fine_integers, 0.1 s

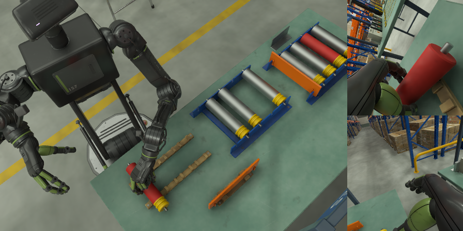R 482 -147 423, 42 62 -66, 86 -50 9, 96, tips 15 -12 123, 21 106 124, 4 106 125, -13 107 122, -28 104 102. L 519 14 45, 44 -3 -90, -16 98 -12, 51, tips 15 -15 124, 24 -81 126, 7 -80 125, -10 -41 66, -21 -39 60. Base. Camera 907 37 1240, -44 16 -88, 50 86 -9
48184,-14737,42262,-22227,-13355,-10590,9600,1494,-1202,12307,2112,10564,12424,395,10632,12533,-1255,10667,12163,-2815,10435,10223,51902,1355,4485,-2564,26747,-1062,5081,1548,-1453,12428,2382,-8085,12563,665,-7982,12537,-1006,-4058,6558,-2094,-3872,5965,0,0,0

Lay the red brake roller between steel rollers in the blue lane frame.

48190,-14720,42262,-22234,-13363,-10582,9600,1492,-1200,12307,2112,10562,12425,393,10631,12533,-1256,10666,12164,-2816,10434,10224,51895,1327,4272,-2560,26742,-1066,3225,1544,-1816,12429,2382,-7585,12563,665,-7482,12537,-1013,-4061,6547,-2056,-3873,5988,5,-16,2
